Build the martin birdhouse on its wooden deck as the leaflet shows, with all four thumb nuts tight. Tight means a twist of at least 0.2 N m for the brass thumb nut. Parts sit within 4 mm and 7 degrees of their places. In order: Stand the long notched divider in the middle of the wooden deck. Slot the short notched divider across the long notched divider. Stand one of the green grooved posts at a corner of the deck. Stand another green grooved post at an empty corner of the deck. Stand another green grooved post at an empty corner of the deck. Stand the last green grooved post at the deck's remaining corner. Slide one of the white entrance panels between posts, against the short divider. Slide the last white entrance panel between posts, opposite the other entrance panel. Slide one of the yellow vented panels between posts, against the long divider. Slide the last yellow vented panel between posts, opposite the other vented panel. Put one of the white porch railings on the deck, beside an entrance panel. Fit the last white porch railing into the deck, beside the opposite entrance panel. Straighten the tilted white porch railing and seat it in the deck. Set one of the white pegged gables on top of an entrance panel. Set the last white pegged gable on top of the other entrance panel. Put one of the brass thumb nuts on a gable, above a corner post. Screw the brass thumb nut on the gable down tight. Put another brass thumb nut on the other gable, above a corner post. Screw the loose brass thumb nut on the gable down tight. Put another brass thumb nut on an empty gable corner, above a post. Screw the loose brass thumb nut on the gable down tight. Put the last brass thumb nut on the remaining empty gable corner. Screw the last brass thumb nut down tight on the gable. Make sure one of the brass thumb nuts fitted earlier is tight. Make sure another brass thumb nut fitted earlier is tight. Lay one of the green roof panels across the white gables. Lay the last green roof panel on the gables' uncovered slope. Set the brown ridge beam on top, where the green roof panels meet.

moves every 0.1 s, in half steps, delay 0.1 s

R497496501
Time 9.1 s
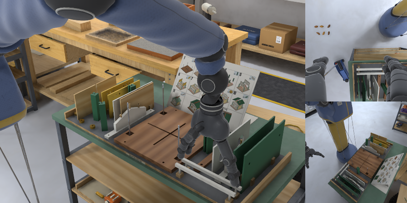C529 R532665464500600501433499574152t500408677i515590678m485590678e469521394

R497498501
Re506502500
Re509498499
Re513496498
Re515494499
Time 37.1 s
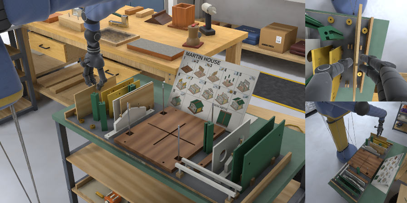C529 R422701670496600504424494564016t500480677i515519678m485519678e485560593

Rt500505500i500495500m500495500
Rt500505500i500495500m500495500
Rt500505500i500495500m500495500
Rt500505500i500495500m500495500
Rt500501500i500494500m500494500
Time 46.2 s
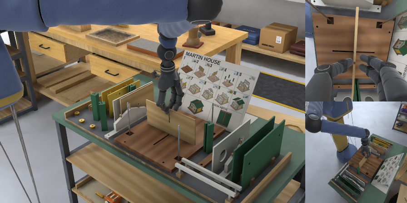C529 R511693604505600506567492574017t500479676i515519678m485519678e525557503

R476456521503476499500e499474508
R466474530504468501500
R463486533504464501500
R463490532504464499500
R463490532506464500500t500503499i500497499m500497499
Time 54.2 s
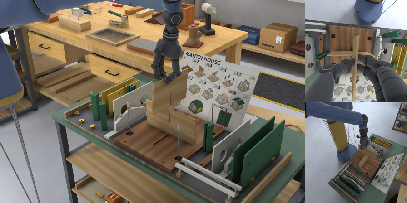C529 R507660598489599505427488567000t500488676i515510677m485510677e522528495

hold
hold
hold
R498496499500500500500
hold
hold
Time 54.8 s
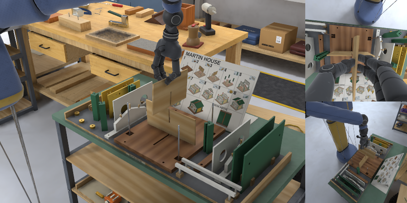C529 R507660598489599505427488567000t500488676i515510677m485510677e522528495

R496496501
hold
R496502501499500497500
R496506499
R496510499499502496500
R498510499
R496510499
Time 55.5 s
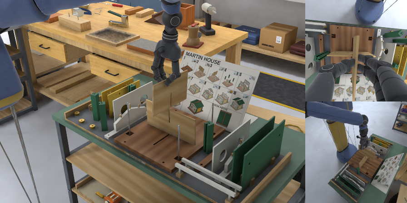C529 R507663598491599505427490568000t500488676i515510677m485510677e523529496

R496508499
hold
R496506499
hold
hold
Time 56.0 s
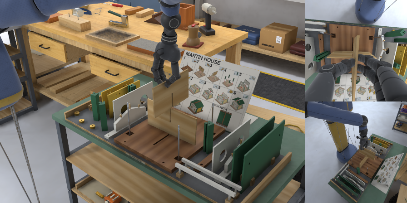C529 R506664598492600505427490568000t500488676i515510677m485510677e523530496

hold
R498496499
R498490499m500478490
R496486499
R496484501
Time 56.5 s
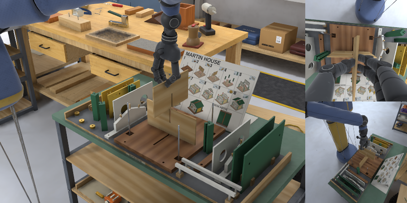C529 R507663598492600505427490568000t500488676i515510677m485510677e523530495

R496484501
hold
R497494501
hold
hold
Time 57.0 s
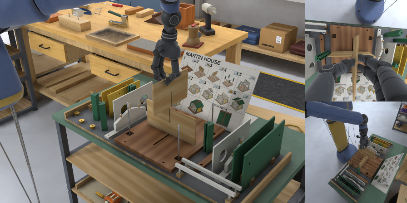C529 R507661598491600505427490568000t500488676i515510677m485510677e523529495

R496496499
hold
hold
hold
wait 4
R502496505495500502500
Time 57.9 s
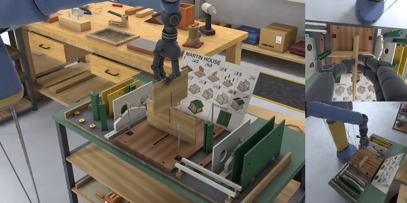C529 R507661598491600505427490568000t500488676i515510677m485510677e523529495

R507496511492500506500
R506498513494500504500
R502498507497500503500
R499496502497500501500
hold
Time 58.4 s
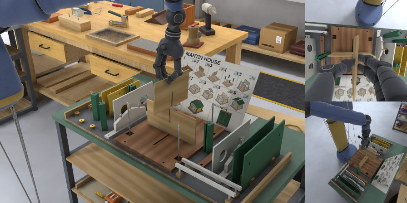C529 R508661600487599500427491568000t500489676i515510677m485510677e522529501

R496496499
Ri500477489m500477488
hold
hold
hold
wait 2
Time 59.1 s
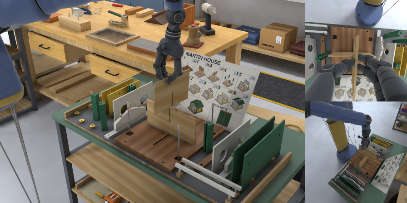C529 R508661600488599500427491568000t500488676i515510677m485510677e522528501

R496502501
R496506501
R496508501e501502503
R496508499
R496506499
R496506501
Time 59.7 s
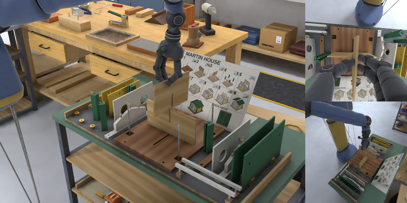C529 R508664600488599500427491568000t500488676i515510677m485510677e522529502

hold
hold
hold
R498490499
R498484499
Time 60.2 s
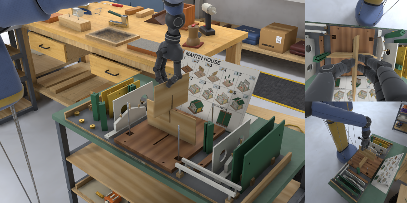C529 R508664600488599500427491568000t500488676i515510677m485510677e523529502

R496482501
R496482501
R497482501
R498484499
R496490499
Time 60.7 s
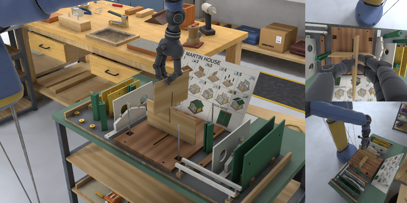C529 R508660600488599500427491568000t500488676i515510677m485510677e522528501

R496492501
R497494501
hold
hold
hold
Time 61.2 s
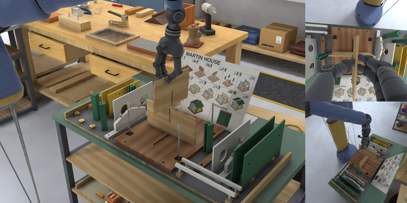C529 R508659600488599500427491568000t500488676i515510677m485510677e522527501

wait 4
R496502499
R498510499
R497514501
R497512501
R496510501
R496508501
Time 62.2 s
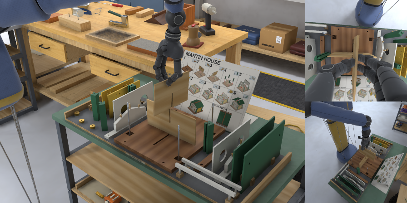C529 R508663600487599500427491568000t500488676i515510677m485510677e523530501

R496504499
hold
hold
hold
R496490501
R496484501
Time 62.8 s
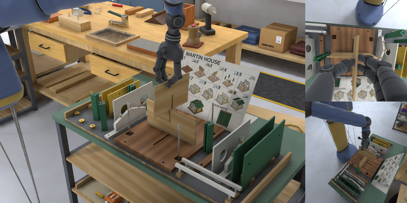C529 R508664600488599500427491568000t500488676i515510677m485510677e523530501

R497482501e498490499
R497482501
R497482501
R496484499
R496488499
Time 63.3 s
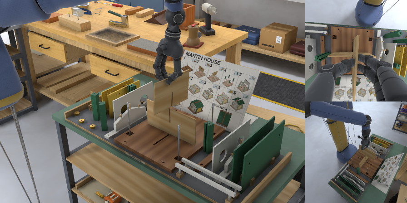C529 R508660600488599500427491568000t500488676i515510677m485510677e522527501

R497490501
hold
hold
hold
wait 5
R498504499
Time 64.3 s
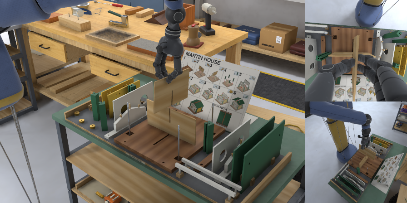C529 R508659600488599500427491568000t500488676i515510677m485510677e522527501

R498510499
R496512501
R496512501
R496512501
R496510499
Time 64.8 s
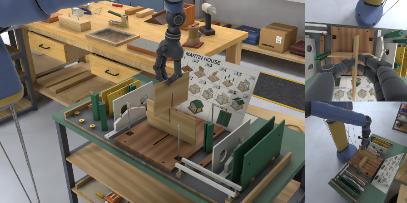C529 R508664600487599500427491568000t500488676i515510677m485510677e523530502

hold
hold
hold
R497492501
R497486501
R496482501
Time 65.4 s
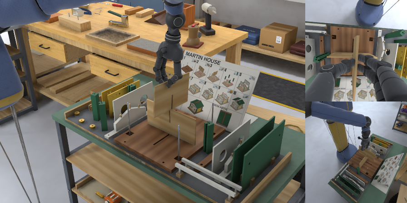C529 R508664600488599500427491568000t500488676i515510677m485510677e523530501

R496480501
R497482501e498490499
R498484499
R496488499
R497492501
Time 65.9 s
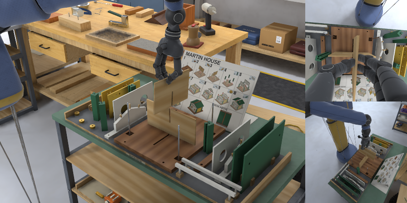C529 R508660600488599500427491568000t500488676i515510677m485510677e522527501

R497494501
hold
hold
hold
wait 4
R497504501
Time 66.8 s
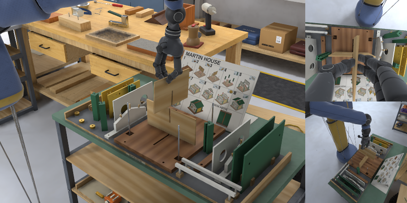C529 R508659600488599500427491568000t500488676i515510677m485510677e522527501

R497510501
R496512501
R496512501
R496512499
R496510499
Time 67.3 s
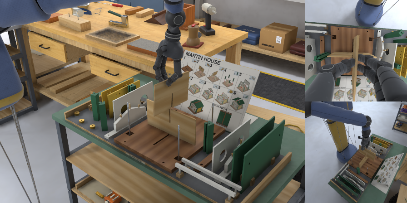C529 R508664600487599500427491568000t500488676i515510677m485510677e523530502

hold
hold
hold
R497492501
R497486501
R496482499
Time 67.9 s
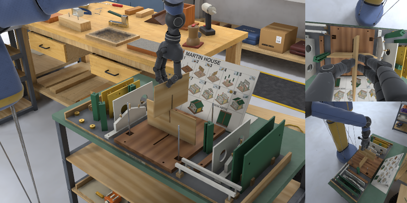C529 R508664600488599500427491568000t500488676i515510677m485510677e523530501

R496480499
R497482501
R497484501
R497488501
hold
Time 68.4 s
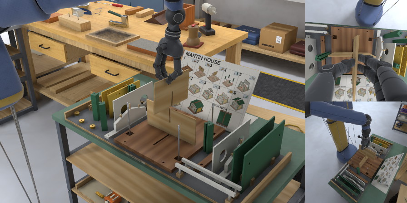C529 R508660600488599500427491568000t500488676i515510677m485510677e522528500

R496494499
R496496499
hold
hold
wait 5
R493498495503500497500e499500496
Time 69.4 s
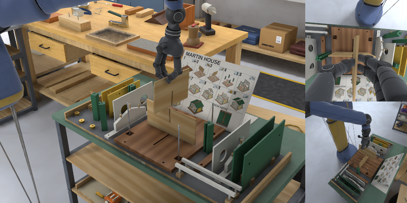C529 R508660600488599500427491568000t500488676i515510677m485510677e522528500

R488500492t500529484m500476488
R489502490503500497500
R491502490503500497500
R492500493503500497500
hold
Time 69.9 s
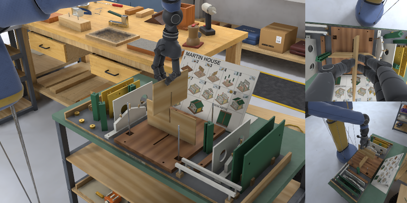C529 R507661598490599502427491568000t500488676i515510677m485510677e522528497

hold
hold
hold
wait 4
R496502501
R497506501
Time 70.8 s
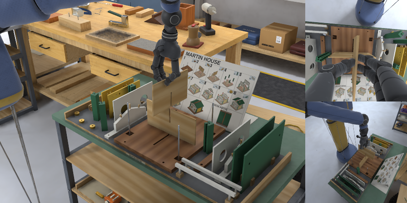C529 R506661597490600503427491568000t500488676i515510677m485510677e522528497

R498508499
R496510499
R496508501
R497506501
hold
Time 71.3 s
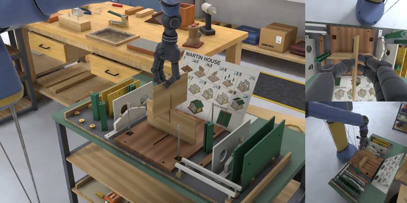C529 R506665597490599503427491568000t500488676i515510677m485510677e523530497

hold
hold
hold
R496508501
R496520499
